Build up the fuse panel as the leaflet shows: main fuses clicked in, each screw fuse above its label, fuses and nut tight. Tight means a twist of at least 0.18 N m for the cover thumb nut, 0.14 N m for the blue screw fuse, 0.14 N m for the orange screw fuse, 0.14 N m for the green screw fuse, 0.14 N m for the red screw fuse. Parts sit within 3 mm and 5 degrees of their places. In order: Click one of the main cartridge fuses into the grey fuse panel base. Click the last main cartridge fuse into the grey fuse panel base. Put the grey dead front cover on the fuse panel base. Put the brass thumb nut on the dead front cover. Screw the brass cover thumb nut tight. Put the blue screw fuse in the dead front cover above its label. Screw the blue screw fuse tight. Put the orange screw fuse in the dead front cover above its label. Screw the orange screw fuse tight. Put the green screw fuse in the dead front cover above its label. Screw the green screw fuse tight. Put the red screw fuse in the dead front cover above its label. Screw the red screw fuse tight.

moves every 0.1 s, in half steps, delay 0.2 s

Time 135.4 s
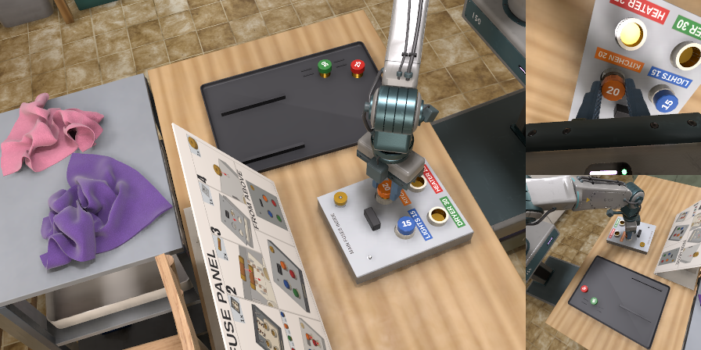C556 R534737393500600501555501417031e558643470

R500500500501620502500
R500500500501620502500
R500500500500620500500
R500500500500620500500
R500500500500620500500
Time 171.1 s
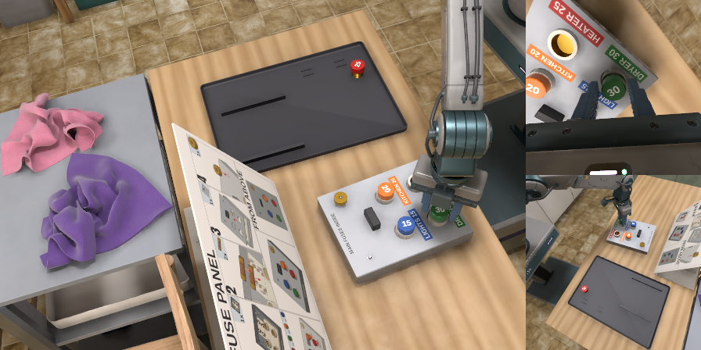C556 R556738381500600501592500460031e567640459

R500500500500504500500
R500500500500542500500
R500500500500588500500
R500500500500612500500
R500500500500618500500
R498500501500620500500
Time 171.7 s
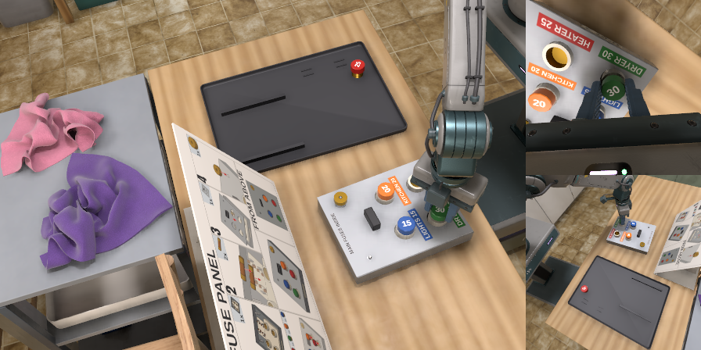C556 R556738381501600501566501425031e571638457

R498500501500620500500
R498500501501620502500
R498500501501620502500e541486478
R498500501501620502500
R498500501501618502500
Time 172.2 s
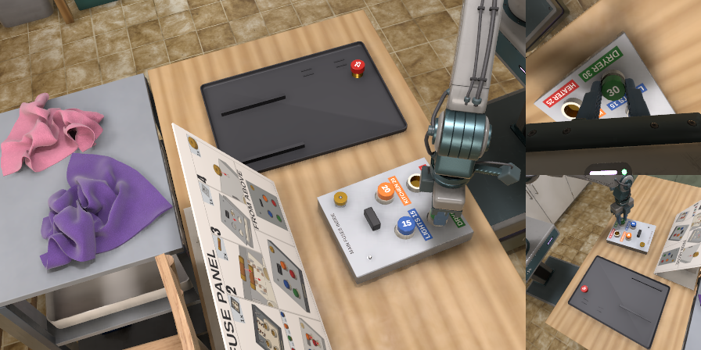C556 R556738381501600501461501408031e581634452

R500500503500618500500
R500500503500620500500
R500500503503620500500
R500500503502620499500
R500500503500618500500
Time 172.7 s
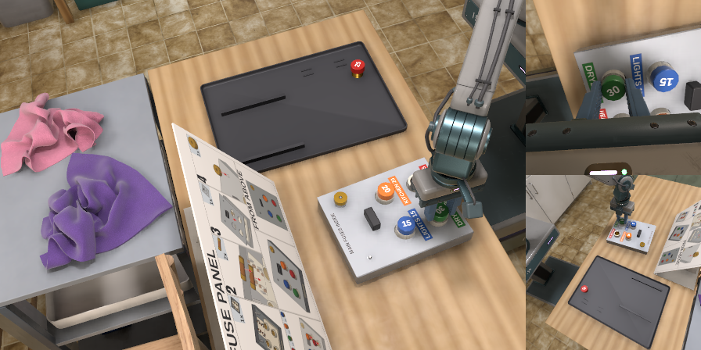C556 R556738380500600500400500495031e589632447

R500500503502618499500
R500500503502620499500
R501500502500620500500
R501500502500618500500
R501500502500618500500
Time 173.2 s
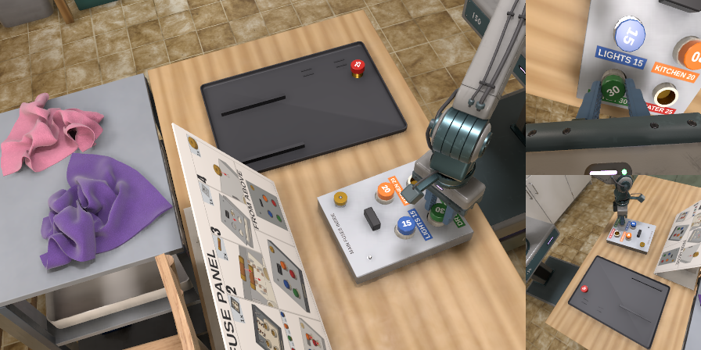C556 R556738381500600501452500588031e598632442

R501500502500620500500
R501500502502620499500
R501500502502618499500
R501500502500618500500e537514476
R500500500500620500500
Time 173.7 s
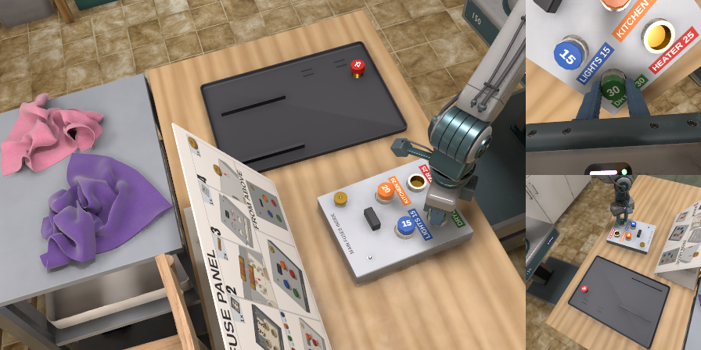C556 R556738381500600501558499581031e606634437

R500500500502620499500
R500500500500620500500
R500500500500616500500
R500500500500590500500
R500500500500556500500
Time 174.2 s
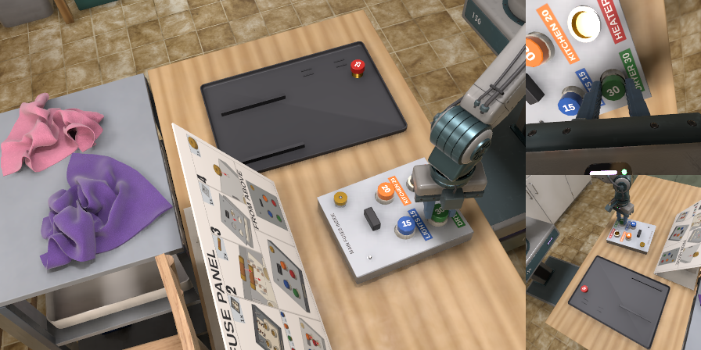C556 R556738381500600501599500483031e615638431

R498500501500528500500
hold
hold
hold
hold
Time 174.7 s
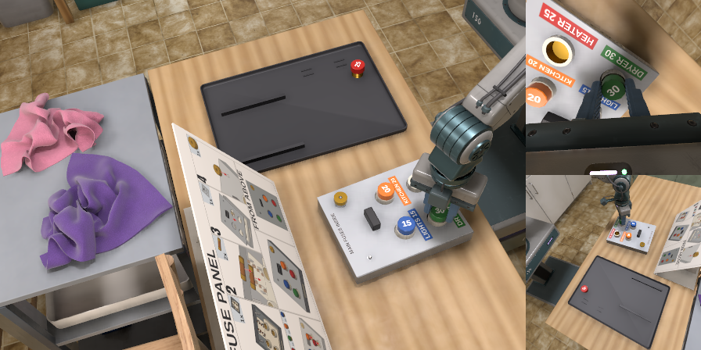C556 R556738381500600501586500449031e617639430

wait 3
R498500501502524499500
R498500501502542499500
R498500501501532502500
hold
hold
R498500501500502500515
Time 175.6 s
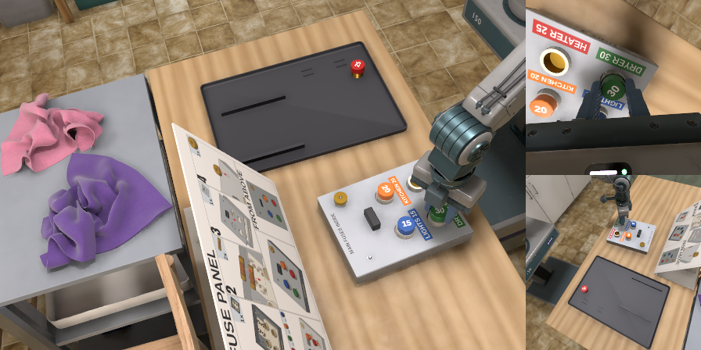C556 R556738381500600501575501434030e618641429

R498500501500502500511
hold
hold
R500496500
R500478500
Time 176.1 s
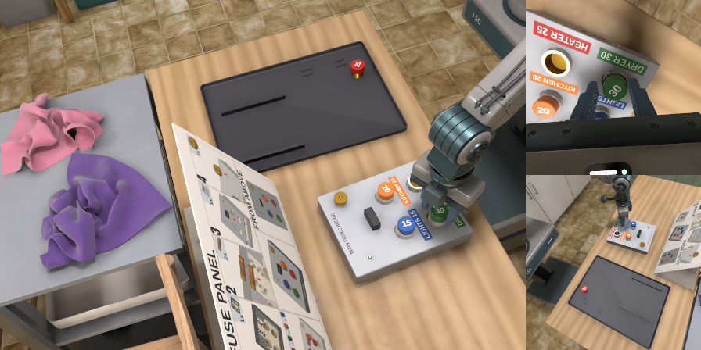C556 R556738381500600501574501433041e618641429

R500458503500498500500
R496440518500484500500
R488434537500466500506
R479444567500446500500
R473464592500432500500
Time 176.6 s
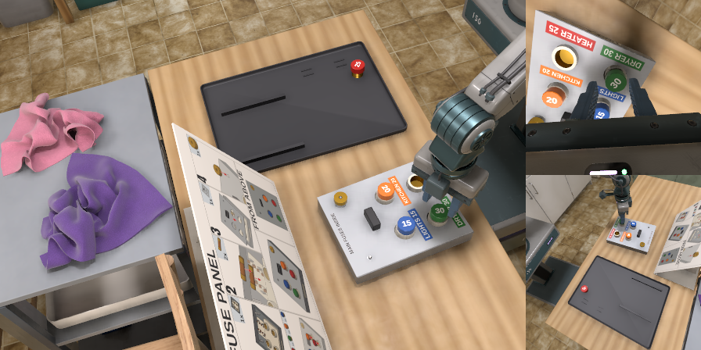C556 R555729383500600501580501440041e618633435

R469482603500424500500
R469494606500420500500
R469500606500420500500
R467504607500422500500
R467510607500422500500
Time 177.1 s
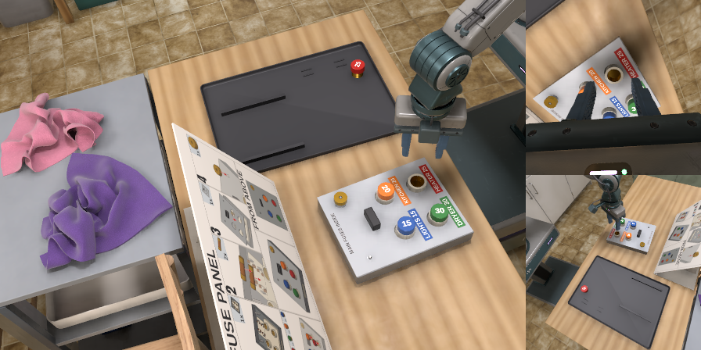C556 R548722409500600501600500502047e611618452

R469514606502420499500
R469514606502420499500e470482549
R469516606500420500500
R470520605500420500500
R467522604501422502500
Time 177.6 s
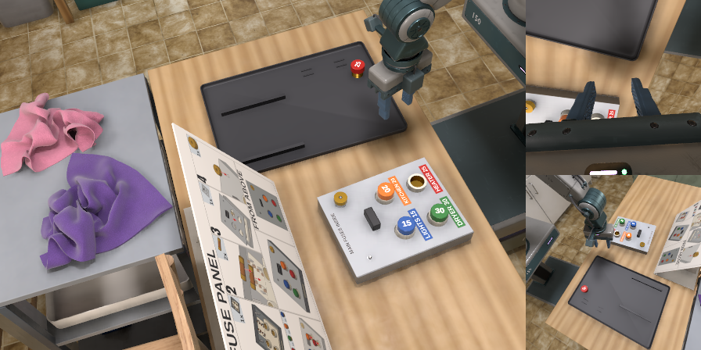C556 R539725438501600501572499569047e602612467

R467526604501422502500
R469528603500422500500
R471528599500428500500
R472528591501436502500
R478526576501452502500
